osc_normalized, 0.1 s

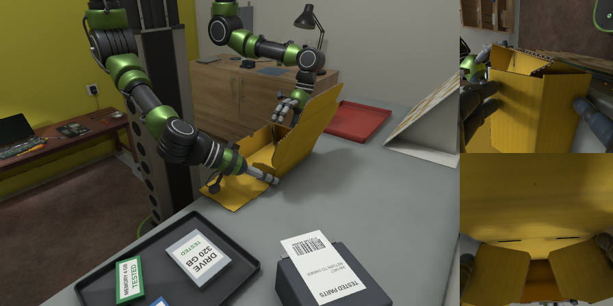R 429 -94 24, -1 77 -64, -100 -4 -2, 126, tips 0 -80 141, 12 75 144, -12 87 138. L 393 111 63, 1 -83 -56, -1 56 -83, 86, tips 0 52 145, 12 -51 147, -12 -51 147. Base. Camera 794 -556 435, -59 62 -52, 74 68 -3

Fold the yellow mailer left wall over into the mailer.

[-0.003, -0.005, 0.005, 0.003, 0.007, -0.006, -0.50, 0.000, 0.015, 0.009, 0.000, -0.023, 0.012, 0.000, -0.008, 0.008, -0.002, 0.000, 0.001, -0.005, -0.007, -0.001, -0.37, 0.000, -0.010, -0.002, 0.000, 0.000, 0.000, 0.000, 0.006, 0.001, 0.000, 0.000, 0.000]
